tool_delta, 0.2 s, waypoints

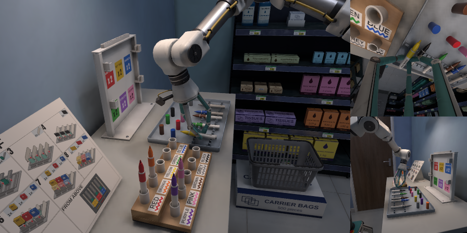R 74 442 718, 32 95 6, 25 -15 96, 8, tips 0 -18 199, 5 4 198, -5 5 198. Base. Camera 487, -1 46 89, 100 3 0

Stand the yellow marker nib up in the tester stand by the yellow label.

R497495476509512485492t500515495i490489495m511490495
